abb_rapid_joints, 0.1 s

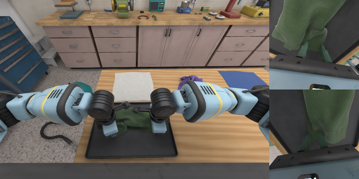R joints 95 31 -91 123 72 -91 3, 355 -89 878, 1 -1 -100, 100 0 1, 27. L joints 92 33 -88 126 71 -92 23, 345 101 878, 0 0 -100, -94 -35 0, 40. Torso joints 447. Base. Head 0 49. Camera 168 0 1358, 66 0 -75, 0 -100 0
T_ROB_R: MoveAbsJ [94.9,30.7,-90.8,123.4,71.9,-90.6,2.9], vmax, fine, tool0;
T_ROB_R: g_MoveTo 26.6;
T_ROB_L: MoveAbsJ [91.6,33.2,-88.0,126.0,70.9,-92.4,22.8], vmax, fine, tool0;
T_ROB_L: g_MoveTo 39.7;
Set_torso [446.8];
Set_base [0.0,0.0,0.0];
Set_head [-0.1,48.7];

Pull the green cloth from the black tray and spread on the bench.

T_ROB_R: MoveAbsJ [94.6,30.7,-91.0,123.0,71.9,-90.4,2.5], vmax, fine, tool0;
T_ROB_R: g_MoveTo 23.5;
T_ROB_L: MoveAbsJ [91.4,33.2,-88.0,125.4,70.9,-92.1,22.3], vmax, fine, tool0;
T_ROB_L: g_MoveTo 36.0;
